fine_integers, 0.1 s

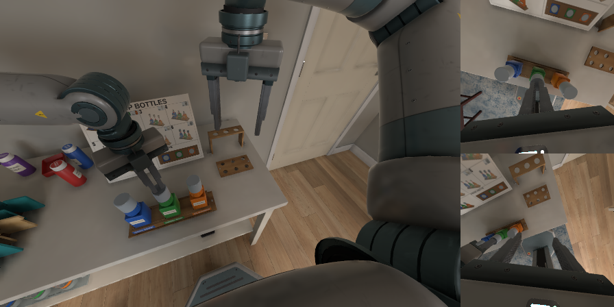R 424 -138 1158, 0 0 -100, -50 -87 0, 84. L 435 97 997, 0 0 -100, 41 -91 0, 10. Base. Camera 153 -26 1383, 64 -22 -74, -32 -95 1
42446,-13787,115809,-30349,8098,-23,8378,43463,9745,99742,30724,6552,-28,965,0,0,0

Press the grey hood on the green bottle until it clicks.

42435,-13788,115803,-30361,8101,-26,8378,43416,9789,98566,30726,6546,-26,983,5,-2,-4
